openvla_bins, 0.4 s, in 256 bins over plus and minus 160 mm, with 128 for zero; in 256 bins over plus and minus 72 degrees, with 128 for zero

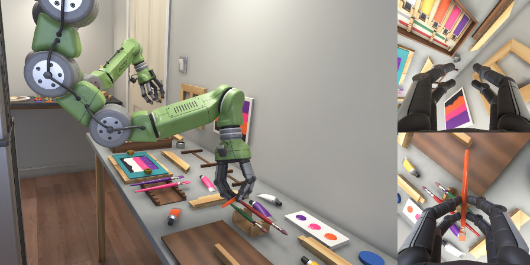R 100 167 744, 9 99 -6, -91 10 39, 5, tips 18 -9 146, 18 12 146, -18 10 146, -18 -12 146. L -202 -163 1361, 40 87 30, 38 -46 80, 33, tips 19 24 146, 18 -25 146, -18 -24 147, -18 24 146. Base. Camera 419, 7 -97 -25

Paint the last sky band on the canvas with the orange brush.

72 113 178 131 141 138 0 128 128 128 128 128 128 128 128 128 128 128 128 128 128 128 128 128 128 68 128 128 128 128 128 128 128 128 128 128 128 128 128 128 128
